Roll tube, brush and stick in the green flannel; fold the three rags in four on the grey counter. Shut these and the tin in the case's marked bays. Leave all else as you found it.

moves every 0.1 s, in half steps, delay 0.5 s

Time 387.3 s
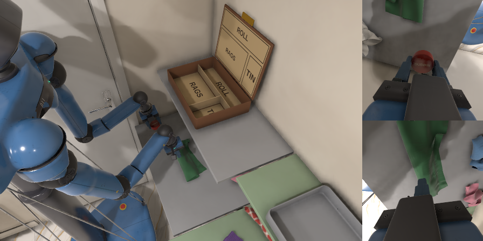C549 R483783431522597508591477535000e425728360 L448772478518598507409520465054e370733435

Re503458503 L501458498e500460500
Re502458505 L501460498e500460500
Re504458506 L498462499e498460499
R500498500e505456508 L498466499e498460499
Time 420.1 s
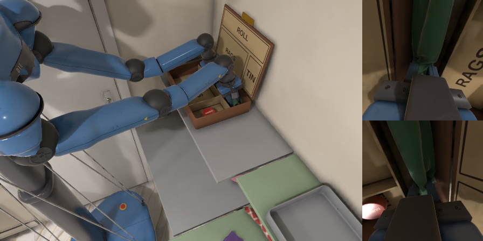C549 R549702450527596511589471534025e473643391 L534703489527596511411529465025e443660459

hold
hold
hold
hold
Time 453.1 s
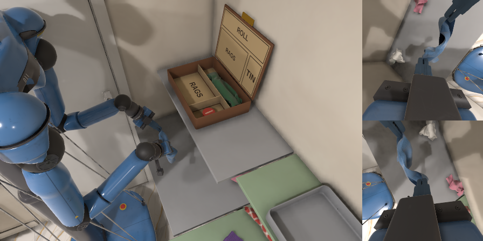C549 R475740411532578554589455511001e399711326 L462737441560580499435548440002e350710432

hold
hold
hold
hold
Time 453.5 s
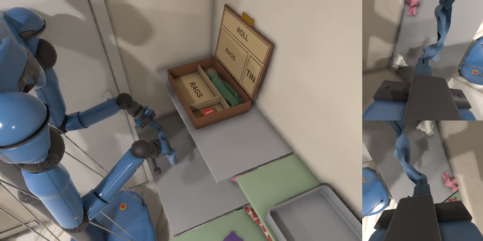C549 R475738409538578550586451512001e398711324 L462738442559581495427550453002e351710431

hold
hold
hold
hold
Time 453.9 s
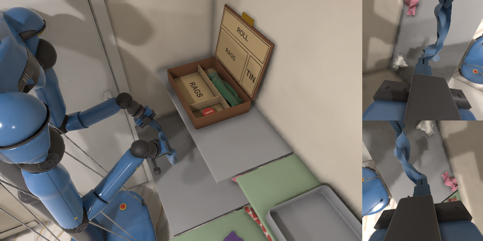C549 R475738409538578549586451512001e398711324 L462738442559581495427550454002e351710431

hold
hold
L500500500
R501500496498502499500 L499500502502502501500
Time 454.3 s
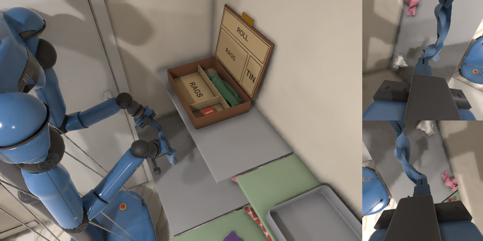C549 R475738409538578549586451512001e398711324 L462738442559581495427550454002e351710431

R504500491 L497500507
R504500489498500499500 L498500512
R504500489498500499500 L496500511
R504500489496500499500 L496500509
R504500489 L496500509
R504500491498500499500 L496500509
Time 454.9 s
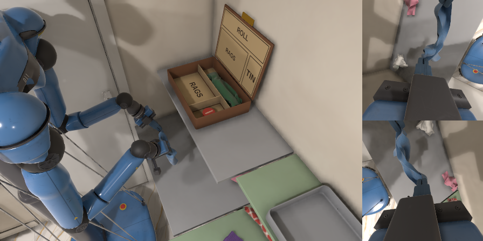C549 R475738409538579549586451512001e398711324 L462738442558581495426550454002e351710431

R504498491498500499500 L496498511499500497500
R503498493 L497498507
R501500496498502499500 L499500502500500500500
R500500500
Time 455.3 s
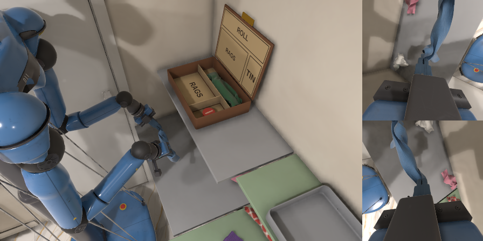C549 R476738406539579547586450513001e398711324 L461738444558581495426550455002e351710430

hold
hold
hold
hold
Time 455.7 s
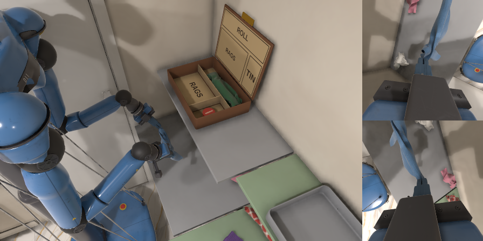C549 R477738404539580546586450514001e397711324 L460738446559580495427551454002e351710429

hold
hold
hold
hold
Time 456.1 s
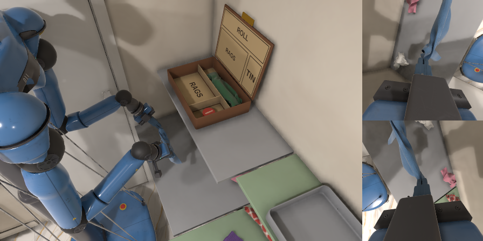C549 R477738404539580545586450513001e398711324 L461738446559581495427550454002e351710430

hold
hold
hold
hold
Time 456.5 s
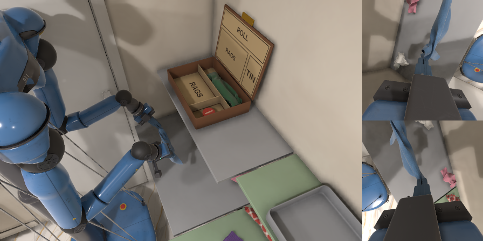C549 R477738404539580545586450513001e398711324 L460738446559581495427550454002e351710430

hold
hold
hold
hold
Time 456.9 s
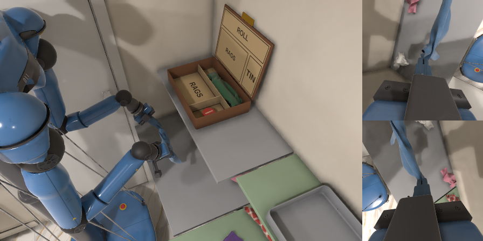C549 R477738404539580545586450513001e398711324 L461738446559581495427550454002e351710430

hold
hold
hold
hold
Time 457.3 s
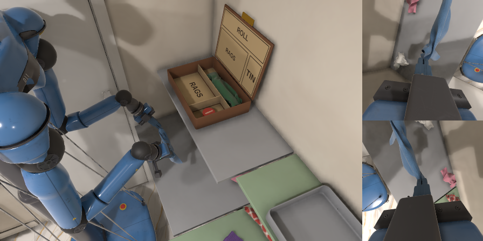C549 R477738404539580545586450513001e398711324 L461738446559581495427550454002e351710430

hold
R501500498 L497500503
R502500494 L496500505
R502498494500498500500 L498498506
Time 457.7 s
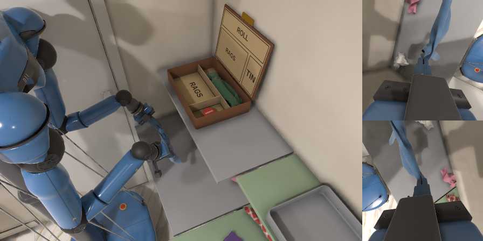C549 R477738404539580545586450513001e398711324 L461738446559581495427550454002e351710430

R502498494 L498498506
R502500494 L498500506
R502500494 L498500506
R502498494501500498500 L496500505
R500500500500500500500 L500500500
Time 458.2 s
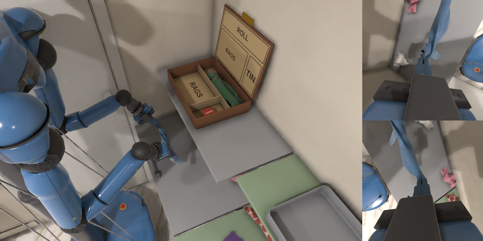C549 R477738404539580546586450513001e397711324 L460738447559581495427550454002e351710429

hold
hold
hold
hold
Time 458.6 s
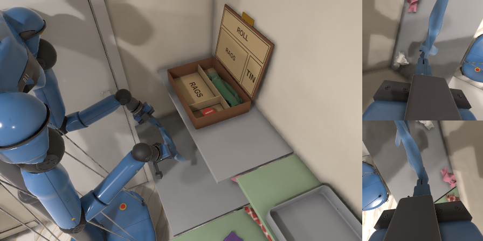C549 R477738403539580546586450514001e397711324 L460738448559581494427550454002e351710429

hold
hold
hold
hold
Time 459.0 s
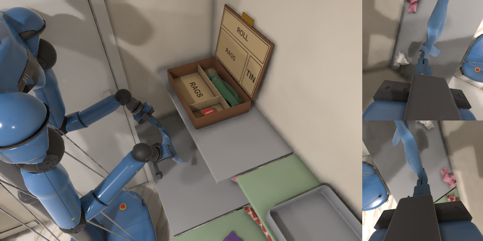C549 R477738403538580546586451514001e397711324 L460738448559581494427550454002e351710429

hold
hold
hold
R515498506502502494500 L515498506501498496500
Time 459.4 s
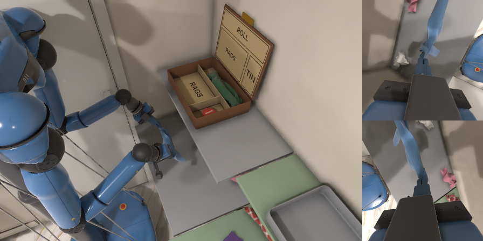C549 R477738403538580546586451514001e397711324 L460738448559581494427550454002e351710429

R532500512504504491500 L532500512504496491500
R547504518505506487500 L548504519507496488500
R558508522507506483500 L558508522508494486500
R560512523505506481500 L558512522507494483500
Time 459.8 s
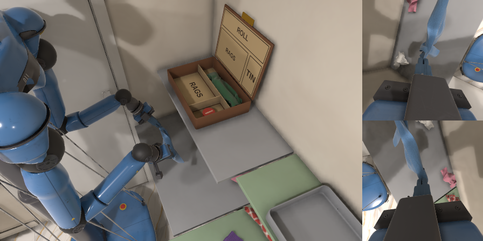C549 R477738403538580546586451514001e397711324 L460738448559581494427550454002e351710429

R556516522505508482500 L556516522507494481500
R550518520507508483500 L550518521507494483500
R547522516506506485500 L546522520506494485500
R545530516504504489500 L544532519504496489500
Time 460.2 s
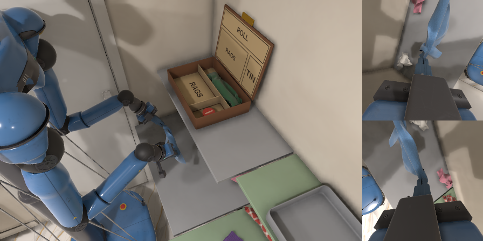C549 R483739406544576547583445510001e399711326 L466739450564577498431556454002e354711430

R543540517502502494500 L545540517503498493500
R534546513501502496500 L534546513
R519550505 L518550509
R499552497499500502500 L497552501501500503500
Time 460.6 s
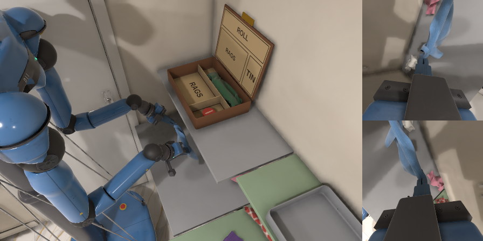C549 R496742411556568548576435504001e403712330 L479742455572569504440566454002e359712432

R479552492498498506500 L479552494500502506500
R466552487495496507500 L466552487497502507500
R462552483495496509500 L461552485497502507500
R461550485497498507500 L461550485497502507500
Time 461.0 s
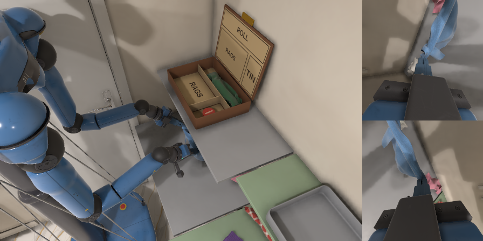C549 R505751414561563548572431501001e408712334 L488751458576564507445570454002e366712433

R461548485497498507500 L460548487496502509500
R459546484497496507500 L460544487497502507500
R459540484497496507500 L457542483497502507500
R455540483497498507500 L455538483497502507500
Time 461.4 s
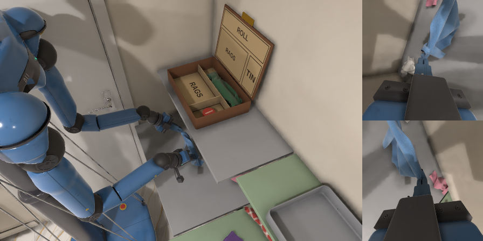C549 R502762413558566548574433503001e408712333 L485763457574567505442567454002e365712433

R453538482498498506500 L453536482498504506500
R452534479498498506500 L452534481498504506500
R452532481498498506500 L452534481497502507500
R452532481497498507500 L452532481499502508500
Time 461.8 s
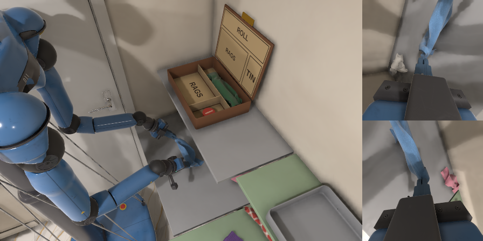C549 R493773410553570548578438506001e404712330 L476773454570572502437563454002e360712432

R452530481497498507500 L449530482500502506500
R450530480498496506500 L449526482498502506500
R450526480498496506500 L450526480497502507500
R454522480498498506500 L453522482498502506500
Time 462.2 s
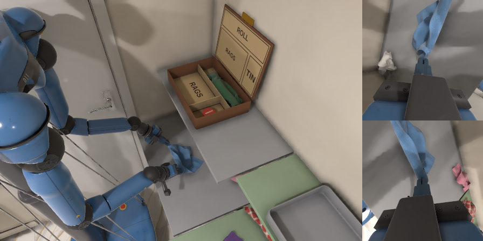C549 R483781405548574547581442509001e400711326 L466782450566575499433559454002e354711430

R459518484498498506500 L459518484499502504500
R468514488 L468514488499502504500
R479510492 L479508492
R490506494499500502500 L489504496499500502500
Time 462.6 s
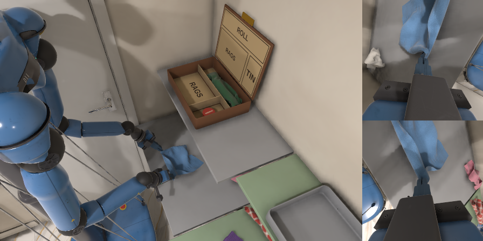C549 R472788401544577547583446511001e396710321 L455788446562578497430554454002e348709429

hold
hold
hold
hold
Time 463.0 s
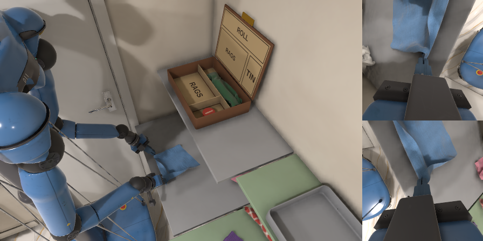C549 R463792398540579547585449513001e393709317 L446792442560580495427551454002e342708428

hold
R502498501
hold
R502500501
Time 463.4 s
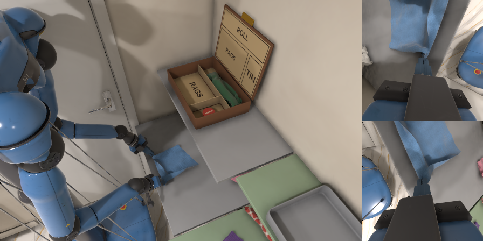C549 R462793397540579547585449513001e393709316 L445793441559580495427551454002e341708427

hold
R500500500
R498500499500500500522 L500500500500500500522
hold
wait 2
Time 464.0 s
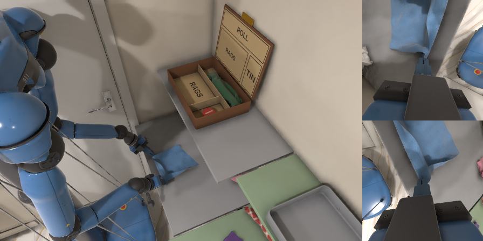C549 R462793397540579547585449513001e393709316 L445793442559580495427551454002e342708428

hold
hold
hold
hold
R502492488497500503505 L492494510499500502505
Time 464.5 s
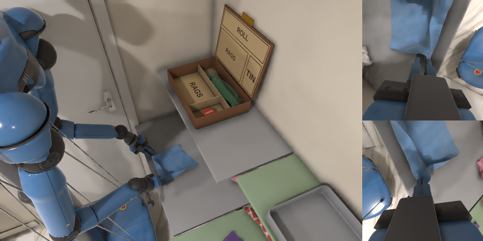C549 R462793397540579547585449513010e393709316 L445793442559580495427551454023e342708428

R503484475496498505513 L485486522499502504513
R506478464495498507500 L481478531499502508500
R510474457492496510517 L481474538499504513517
R518470460487494512500 L489472541498506516500
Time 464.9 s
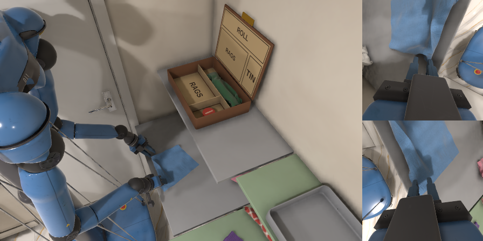C549 R462793397540579547585449513023e393709316 L445793442559580495427551454024e342708427

R524470466483494515503 L496470543498506521503
R530472473483496515500 L503472542500504522500
R531474480485496511500 L507476537499504519500
R525480486488496508500 L509480527499504513500
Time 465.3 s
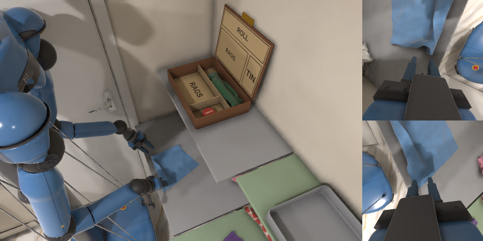C549 R463790391535582544587454516035e389708316 L441790447555583493424547455039e341707424

R519486490493498508500 L507484520501502509500
hold
hold
R498500499 L498500499
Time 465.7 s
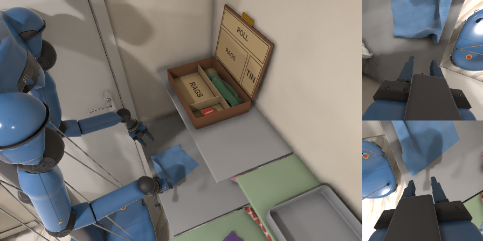C549 R468783384525590536591465524043e388709321 L441783456542590491417535457044e348709422

hold
R502498501
hold
Re498514499 L500498500e498514499
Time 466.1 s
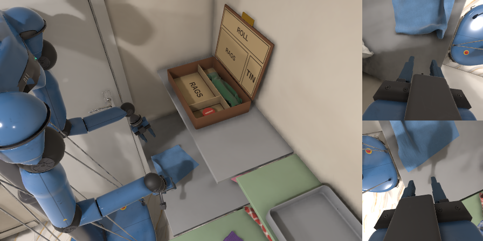C549 R472781383520592532592471527043e392710325 L442781459537592490414530459044e353710425

Re497526497 Le496526499
R498498499e495532496 Le496534499
Re497532497 Le498534499
R500500500e496532499 Le498532499
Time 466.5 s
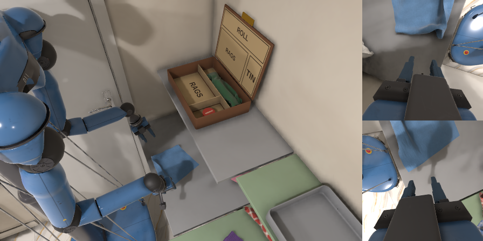C549 R472780383520592532592470527043e392710325 L442781459537592490414530459044e353710425

Re498526499 L502500501e500528500
R500502500e500520500 L503502499e502520501
hold
hold
